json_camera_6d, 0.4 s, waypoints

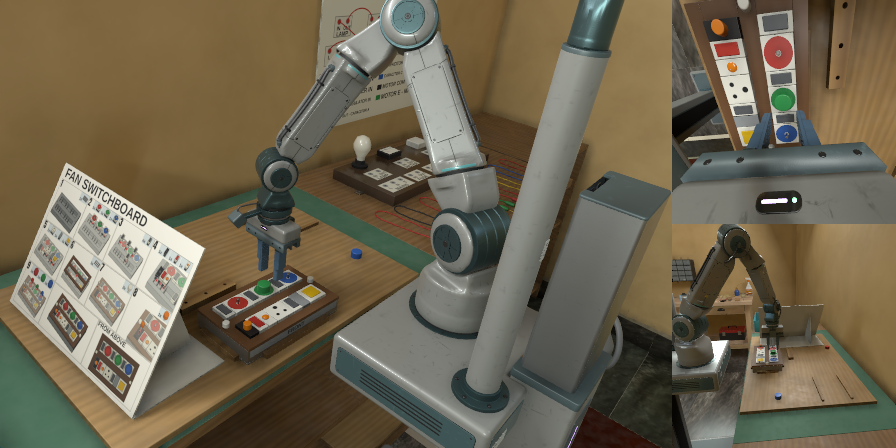R -135 93 1152, -11 87 48, -74 -39 55, 35. Base. Camera 1578, 10 -87 -48
{"arm": {"position": [-0.135, 0.093, 1.152], "rotation": [-0.669, 0.292, -0.683, -0.736, -0.392, 0.552], "gripper": 0.035}, "base": [0.000, 0.000, 0.000]}

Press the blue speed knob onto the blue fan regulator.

{"arm": {"position": [-0.026, 0.032, 1.258], "rotation": [-0.769, 0.231, -0.596, -0.630, -0.431, 0.646], "gripper": 0.044}, "base": [0.000, 0.000, 0.000]}
